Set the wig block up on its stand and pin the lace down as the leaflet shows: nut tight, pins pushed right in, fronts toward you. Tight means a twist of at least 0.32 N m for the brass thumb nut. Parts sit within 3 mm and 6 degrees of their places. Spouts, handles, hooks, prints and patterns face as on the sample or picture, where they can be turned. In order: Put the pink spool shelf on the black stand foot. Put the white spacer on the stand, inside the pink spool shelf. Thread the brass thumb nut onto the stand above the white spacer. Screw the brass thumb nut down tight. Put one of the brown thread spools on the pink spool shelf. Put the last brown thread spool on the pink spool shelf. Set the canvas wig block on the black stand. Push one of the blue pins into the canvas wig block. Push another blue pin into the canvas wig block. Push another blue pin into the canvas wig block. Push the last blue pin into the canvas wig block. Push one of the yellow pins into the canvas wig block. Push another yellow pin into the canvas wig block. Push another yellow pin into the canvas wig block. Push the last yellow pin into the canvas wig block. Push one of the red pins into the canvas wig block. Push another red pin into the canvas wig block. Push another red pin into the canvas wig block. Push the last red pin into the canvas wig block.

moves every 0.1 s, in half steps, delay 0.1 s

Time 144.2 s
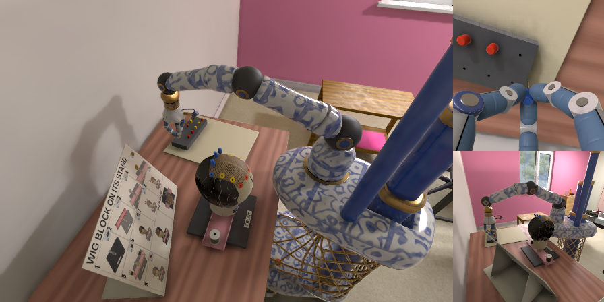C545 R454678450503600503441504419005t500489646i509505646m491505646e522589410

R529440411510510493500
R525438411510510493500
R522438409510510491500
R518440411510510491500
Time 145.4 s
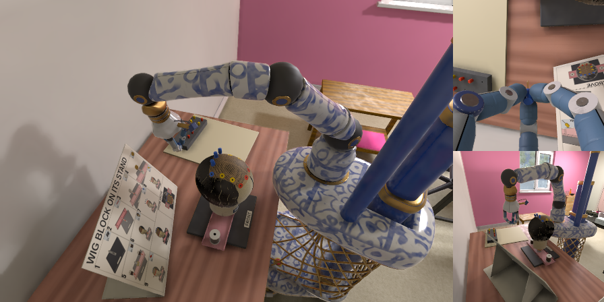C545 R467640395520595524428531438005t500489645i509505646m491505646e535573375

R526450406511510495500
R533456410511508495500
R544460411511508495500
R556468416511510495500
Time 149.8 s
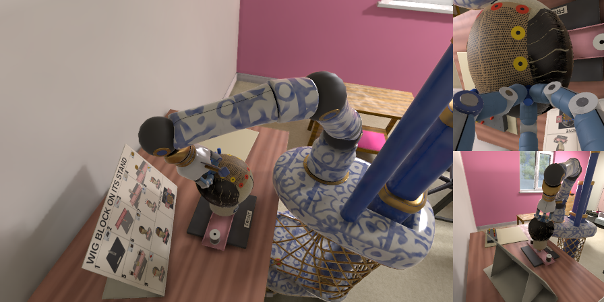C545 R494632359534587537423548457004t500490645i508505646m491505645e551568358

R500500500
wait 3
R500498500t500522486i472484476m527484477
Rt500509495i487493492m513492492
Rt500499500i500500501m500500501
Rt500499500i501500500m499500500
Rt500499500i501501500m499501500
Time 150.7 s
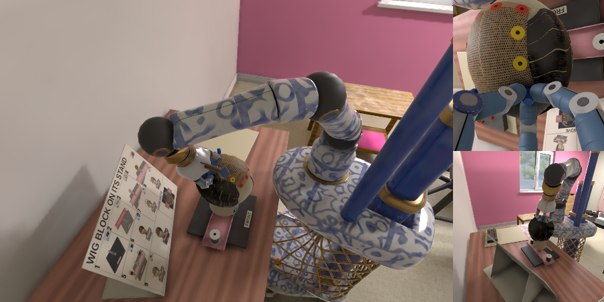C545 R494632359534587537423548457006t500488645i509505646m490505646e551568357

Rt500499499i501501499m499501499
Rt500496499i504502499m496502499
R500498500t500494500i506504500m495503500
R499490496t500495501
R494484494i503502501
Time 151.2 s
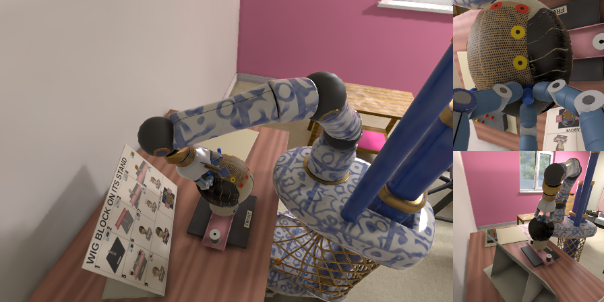C545 R494632359534587537423548457018t500482645i514508646m485508646e551568357

R481482500501502502500
R469486509499504504500t500500501
R454494529500508506500
R443502547499512509500
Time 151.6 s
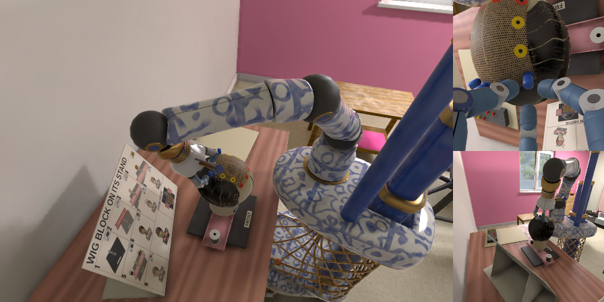C545 R490629359533587536422547458022t500481646i516510647m484509646e548570358

R443510566497514511500
R448516581498516513500
R459524592498516513500
R471530597498518513500
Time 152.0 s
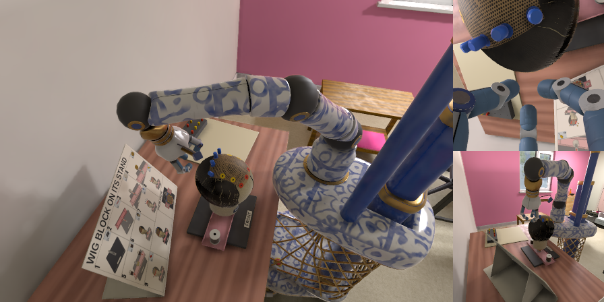C545 R478631373530590531415540467022t500481647i516510647m484509646e540573365

R483532600498518513500e498488528
R489536602498518515500
R495538600498518513500
R502538600498518513500
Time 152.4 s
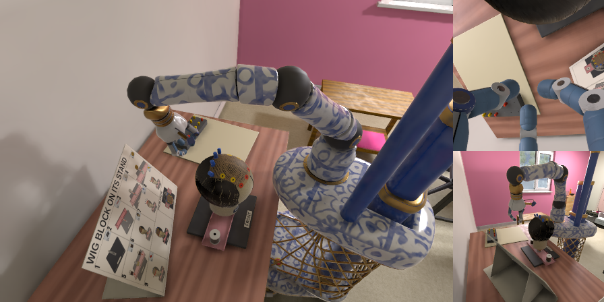C545 R473638394525593526407531479022t500481647i516510647m484509646e538571372

R503542599496518514500
R507542596495518512500
R507544598497518511500
R509546596497518511500e488504535
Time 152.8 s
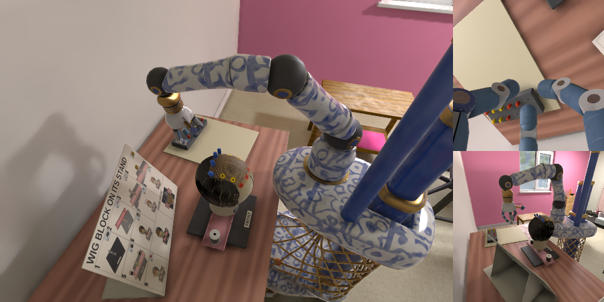C545 R473648416520596520403522491022t500481647i516510647m484509646e536569380

R509546596495518512500e485508538
R509546596495518512500e483512545
R507548596495518512500
R507548596495518510500
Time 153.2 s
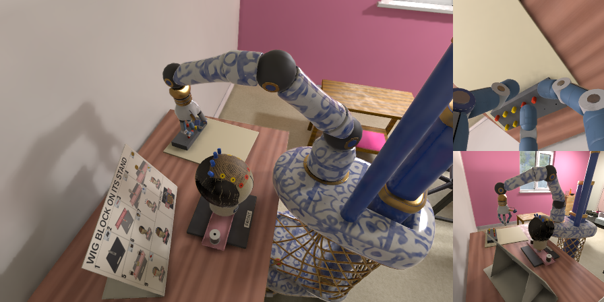C545 R474660440513598513401513507022t500481647i516510647m484509646e532572393

R507550596495520510500
R504550595495520510500
R502550596495518510500
R498552597495518510500
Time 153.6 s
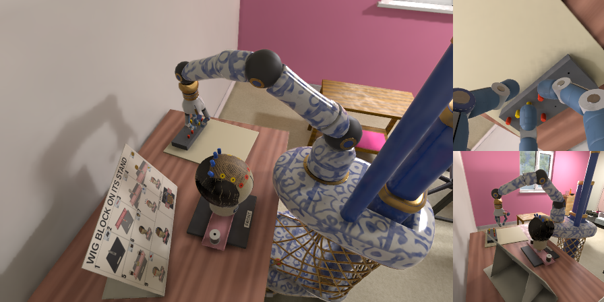C545 R475671460508599507402507521022t500481647i516510647m484509646e527580408

R495552594495520510500
R492552590494520508500
R489548581494516508500
R489542566496514508500
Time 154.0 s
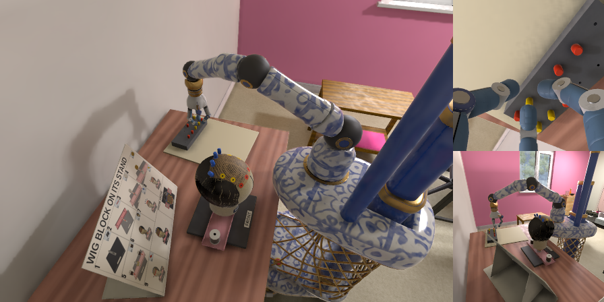C545 R474682481503600501406503535022t500481647i516510647m484509646e524593426

R492536542497510505500e495548539
R494532523e496536520
R497528509e497522509
R499522503501500502500e497512503
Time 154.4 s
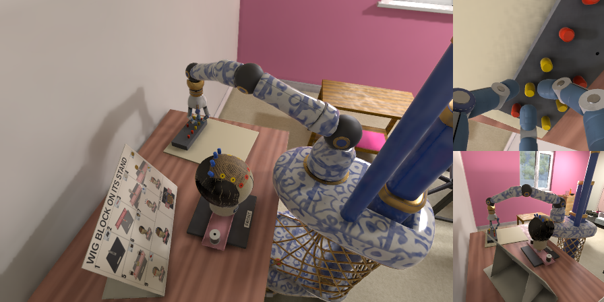C545 R472690489501600499408501540022t500481647i516510647m484509646e523601432

R499512498
hold
hold
hold
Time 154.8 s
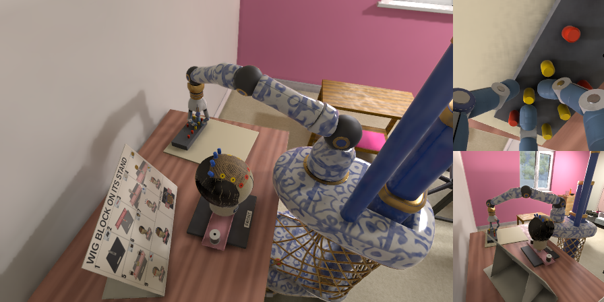C545 R472693489500600499408500540022t500481647i516510647m484509646e523602432

Rt500503500i498498500m502499500
Rt500505500i496497500m504498500
Rt500505500i496497500
Rt500505500i495497500m504498500
Rt500505500i495498500m504498500
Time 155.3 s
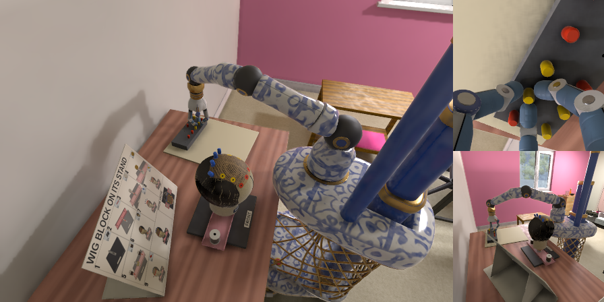C545 R472693489500600499408500540012t500486647i512507647m487507646e523602432

Rt500505500i495498500m504498500
Rt500501500i499500500m502499500
R500498500t500507496i490494494m509494495
R500490500t500515491i480488486m519489487
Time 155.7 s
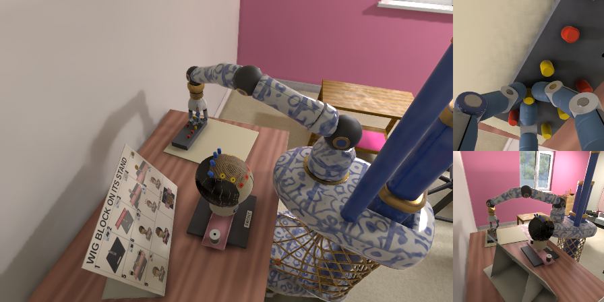C545 R472692489500600499408500540008t500489647i510506647m489506647e523602432

R500480500t500521487i474484479m526485480
R500466500i475485480m525486481
R501454497
R504446486502498499500t500519488
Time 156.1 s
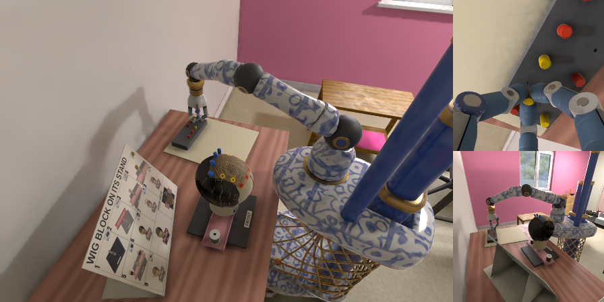C545 R472685489500600499408500540005t500490646i509505646m490506646e524598431

R506444473504496499500
R511440455506494498500
R517440440508492498500
R519440427508492498500
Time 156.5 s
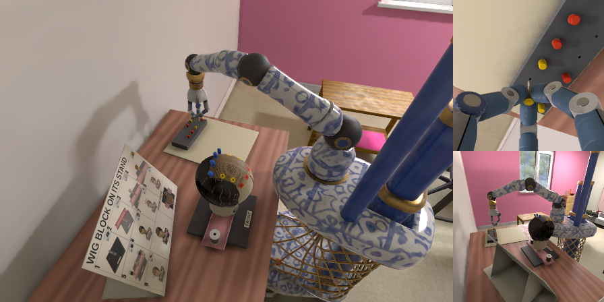C545 R474673480500600504407499536005t500490646i509505646m490506646e527584420

R523442418507492496500e525434417
R523442411507492496500
R524444409507492496500
R525446411509494495500
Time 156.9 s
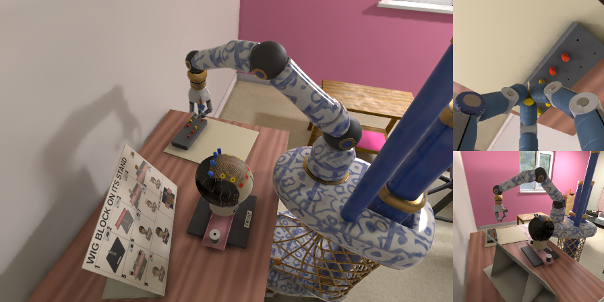C545 R479662463501600509405498531005t500490646i509505646m490506646e532573407

R525448411509494495500
R524448409507492496500
R526448408507492496500
R525448411508492493500e556466445
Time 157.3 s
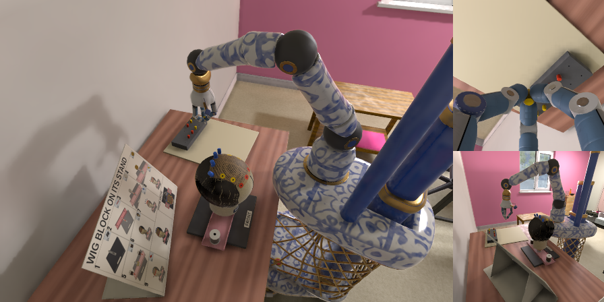C545 R485649442502599516403498525005t500490646i509505646m490506646e547558389

R524448409508492493500e557470449
R524446409509492495500e561472460
R525446411507492496500e560474471
R523446413506492494500
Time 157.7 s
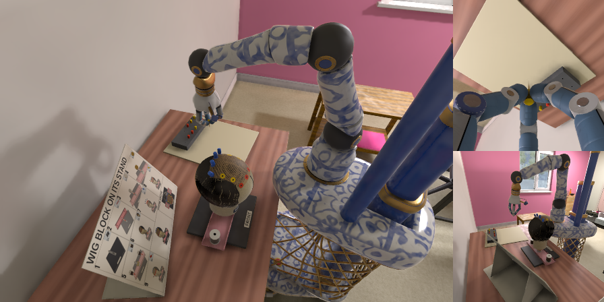C545 R491637422504597523402500518005t500490646i509505646m490506646e561552380

R523444411508494493500
R523444411509494495500
R520446410509492495500
R520446408508492493500
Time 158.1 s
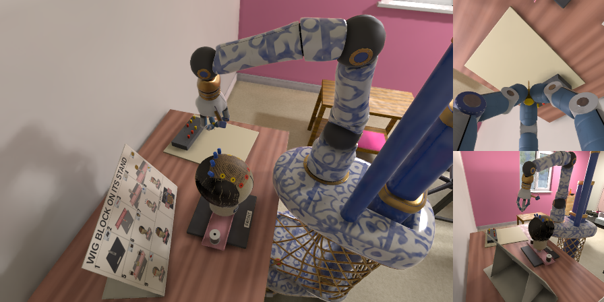C545 R496625403505595530401502513005t500490646i509505646m490506646e572548378

R520450408508494493500
R517454405507494496500
R516460401507492496500
R513474400508492493500e498516453
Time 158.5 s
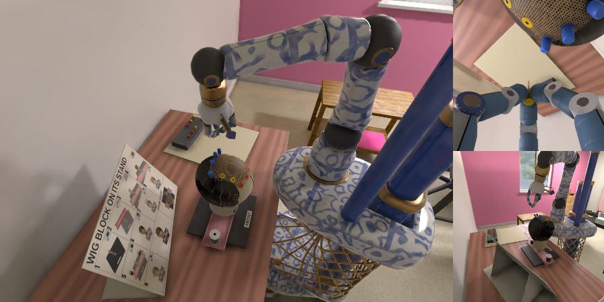C545 R500615383507593536400504507005t500490646i509505646m490506646e576548374

R508490397508494493500e491524442
R504508396506494494500e486530440
R502522405506494494500
R501530420505494496500
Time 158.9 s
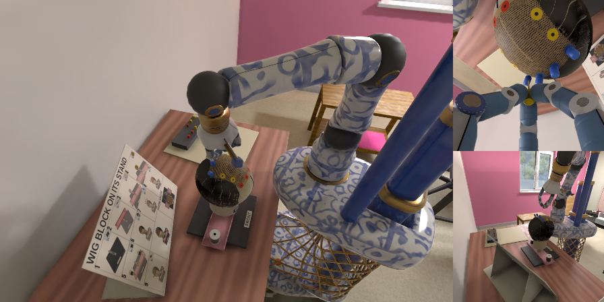C545 R502616361509590542400509502005t500490646i509505646m490506646e573554361

R498532438503496497500
R499524469501498497500
R501518489
R501510497500498500500
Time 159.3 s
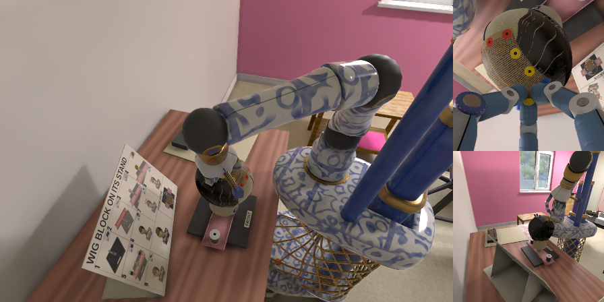C545 R502622353510589544401511501005t500490646i509505646m490506646e571558355

hold
hold
hold
R501504504i476485481
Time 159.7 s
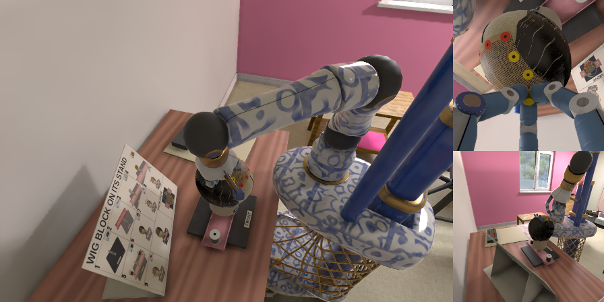C545 R502622352509589544401510500005t500490646i509505646m490506646e571558355

R503508503501500502500
R504512505499500503500
R504514507499500503500
R502510506
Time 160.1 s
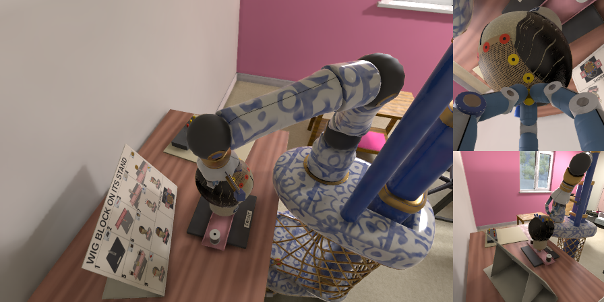C545 R502624353508590544400509500005t500490646i509505646m490506646e572557355

R501508504
hold
hold
hold
R501500504t500524484i470481473m531483473
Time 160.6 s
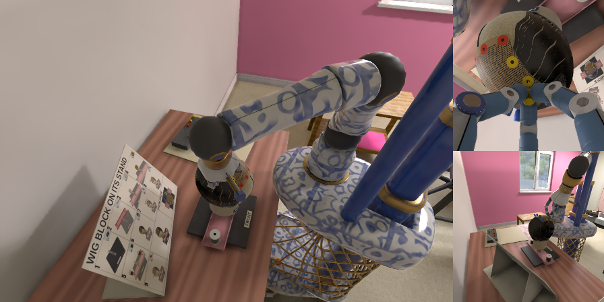C545 R502626354508590544400509500005t500490646i509505646m490506646e573557356

R502502508498500501500t500525482i469481471m532482471
R504504511496500501500
R504504513496500501500i468481471
R502506514496500501500
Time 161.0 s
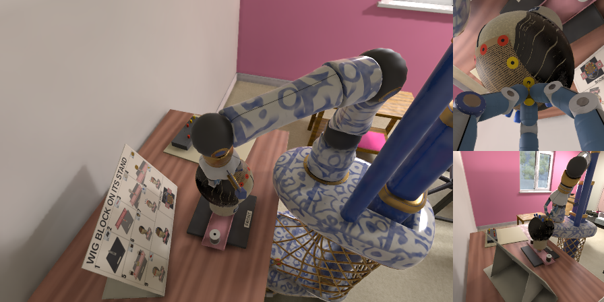C545 R503626356507590542400508500004t500491645i509505646m491506645e573556357

R502508512496500501500
R501512510
R501516510
R501518510
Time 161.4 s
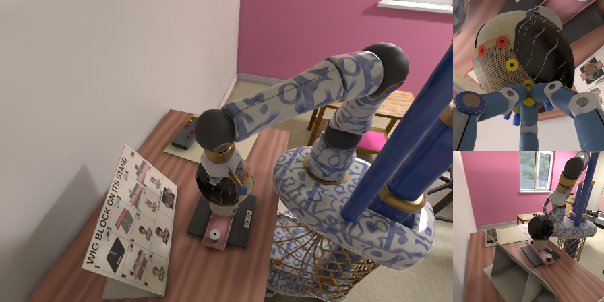C545 R503627357506591540400507499004t500491645i509505646m491506645e574554359

R502520512
R502522512
R502522512499500498500
R502522512
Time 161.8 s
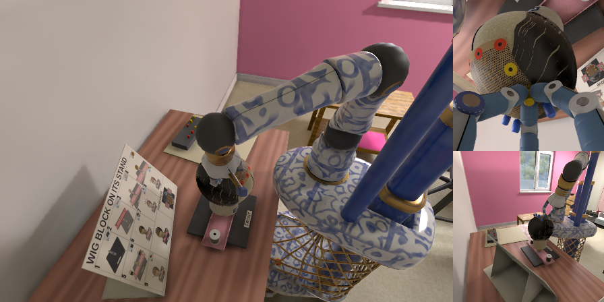C545 R503631359507591540400508499004t500491645i509505646m491506644e574554360

R502520512
R501506504t500526483m530482474
R499494496502500499500
R496496489506500498500e498512480
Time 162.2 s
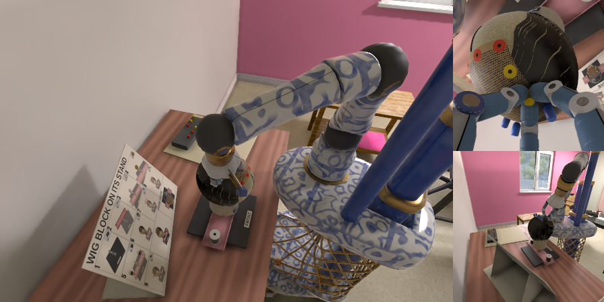C545 R503631359507591541400508499004t500490645i509505646m491506645e574555359

R497500484508500498500
R498500486
hold
hold
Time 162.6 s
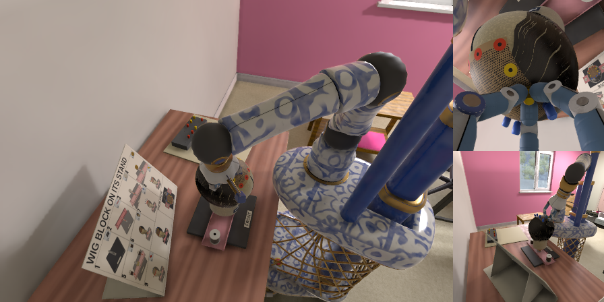C545 R503631357508590544400509499004t500491645i509505646m491506645e573557356

hold
Rt500520487i474486480m524485481
R500496500t500507496i490495494m509495495
Rt500499500i501500500m500501500
Rt500499500i501500500m499501500
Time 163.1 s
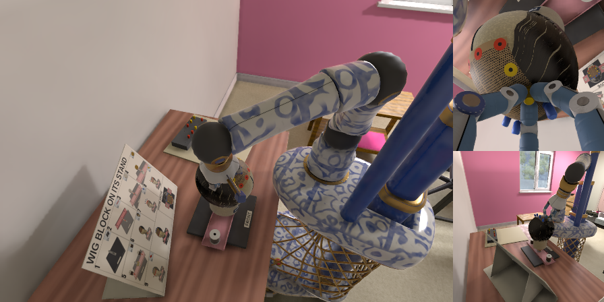C545 R503631357508590544400509499006t500490646i510505646m491506645e573557356

Rt500499500i501500500m499501500
Rt500498499i501501499m499500499
Rt500495500i504503499m496502500
R500498500t500494500i505504499m494502500
R501490496t500495501i504503500m495502501
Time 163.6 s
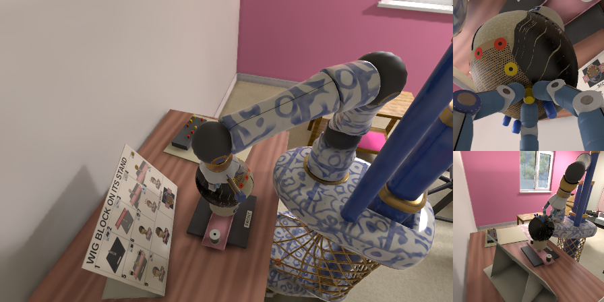C545 R503631356508590544400509499014t500485646i513507646m487508645e573557356

R498482492
R490476501501502502500
R479472515499504503500
R468468537495508506500
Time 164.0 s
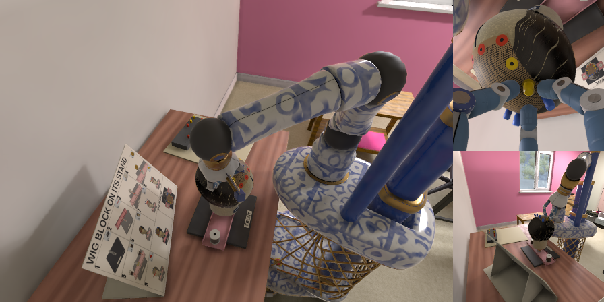C545 R502627356508590544400508500021t500482646i516509646m484510646e573557356

R458466559494512506500
R453468577494514506500
R452478590494516508500
R455490598492516509500e475498527
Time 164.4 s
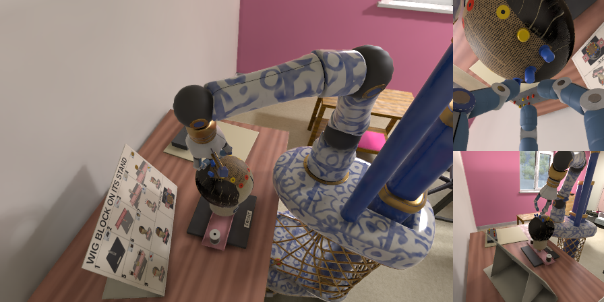C545 R492620370507592538401504509021t500481646i516509646m484510646e566556363

R460502602492516509500
R467516602492516509500
R472526601492516509500
R478536599492516509500
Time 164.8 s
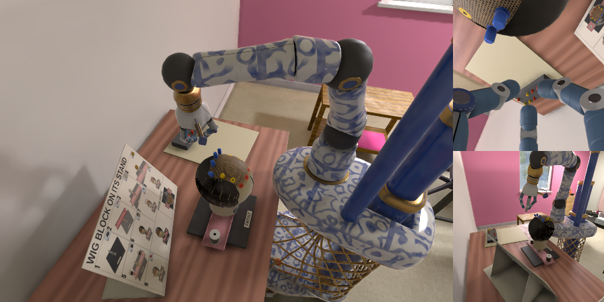C545 R484621389507594532402500520021t500481646i516509646m484510646e561556368

R481544600492516509500
R484548597494516506500
R485552595492516507500
R486556590492516509500
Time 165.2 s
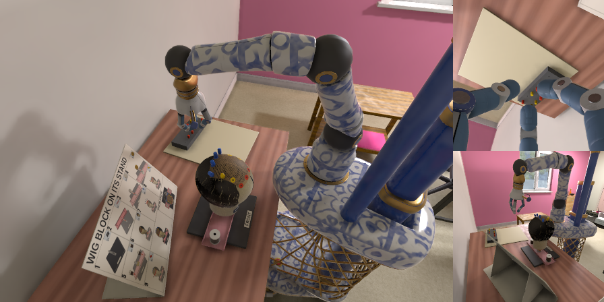C545 R480630411506596526406497533021t500481646i516509646m484510646e554557375

R488560590492516507500e456524528
R489564587492516507500
R489566587492518507500
R491564586492518507500
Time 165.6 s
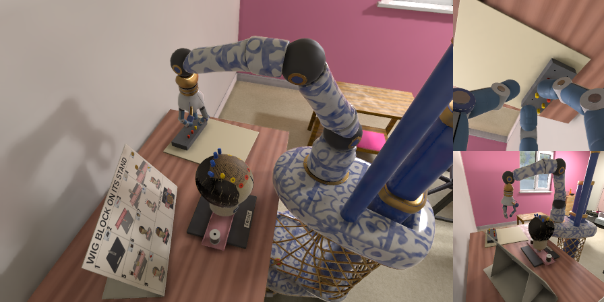C545 R476645433504598518412495546021t500481646i516509646m484510646e541564385

R491566586491516505500
R490570583491516505500
R488570583493516504500
R490570583493516504500
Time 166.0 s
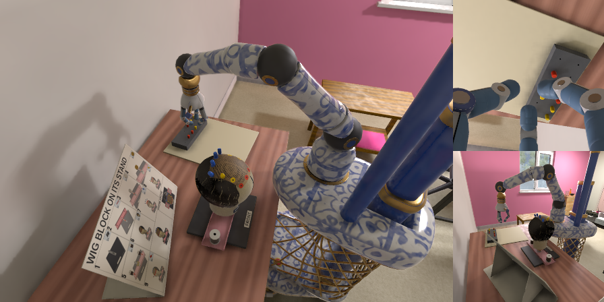C545 R474661452503599510419496558021t500481646i516509646m484510646e531573398

R489570581491518505500
R487570579491518505500
R486572577493516504500
R488566571493514504500e479570567
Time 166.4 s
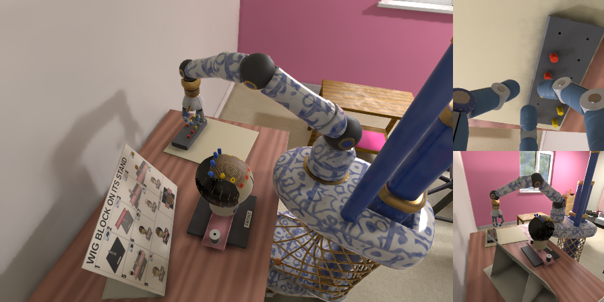C545 R471676469502600503427499569022t500481646i516509646m484510646e523587415

R489558560493514504500
R491548540497510503500
R494538521499504503500
R496528508
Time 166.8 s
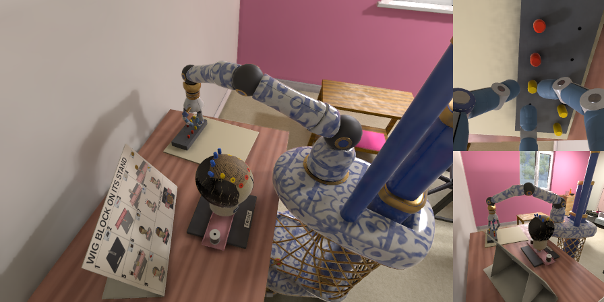C545 R469688480500600499433501575022t500481646i516509646m484510646e521598424

R499524503500500500500
R499514498
R499504498
hold
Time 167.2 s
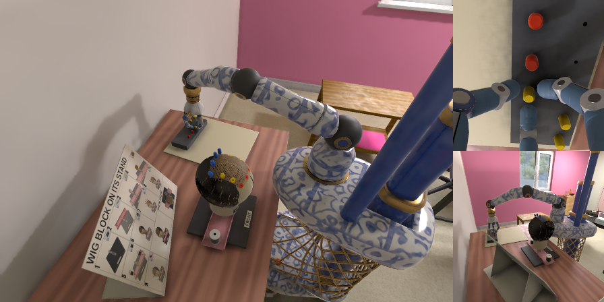C545 R469693481500600499434501575022t500481646i516509646m484510646e521601426

hold
Rt500504501i497498501m503498501
hold
Rt500505500i496498500m504498500
Rt500506500i495497500m505497500
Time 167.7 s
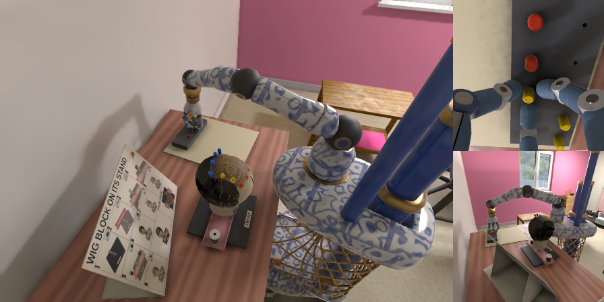C545 R469693481500600499434501575016t500485647i514508647m486508647e521601426

Rt500506500i495497500m505497500
Rt500506500i495497500
Rt500502499i498499499m502499499
R500498500t500509495i489494493m511493493
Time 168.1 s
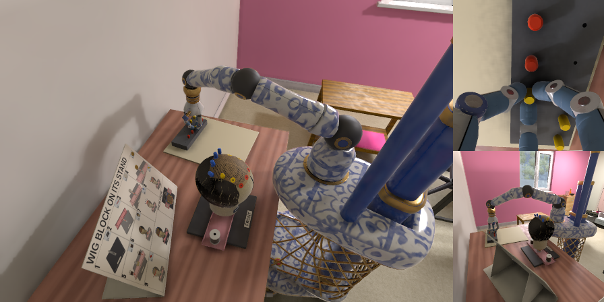C545 R469693481500600499434501575008t500489648i511506648m489507648e521601426

R500490500t500517489i479488485m521488485
R500478500t500522486i474485480m526485480
R502466499
R505456494t500520488
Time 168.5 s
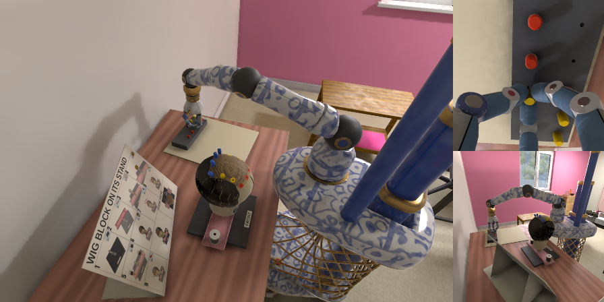C545 R469689481500600499434501575005t500491646i510506646m490506646e521599425

R519454481496498501500
R534454467492494502500
R546448452490492503500
R553442440490492503500e534418454
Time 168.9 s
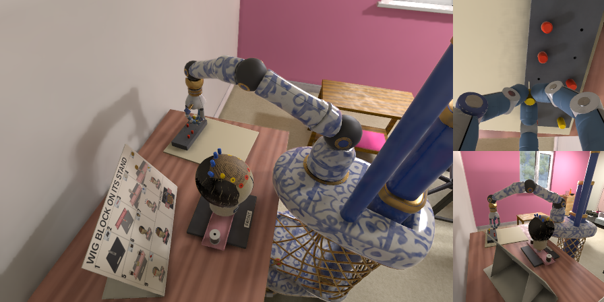C545 R473681477499600496432502573005t500491646i510506646m490506646e524590422

R557438432489492504500e542418452
R553438427489492504500
R550438426488492502500
R545440421488492502500
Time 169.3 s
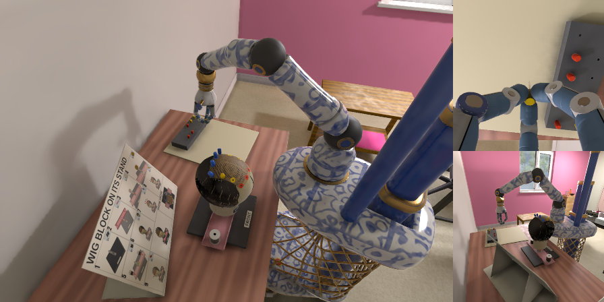C545 R484668463495599489428504569005t500491646i510506646m490506646e534571412

R542442418489490504500
R539442415489490504500
R536444414487490504500
R532446413487492504500
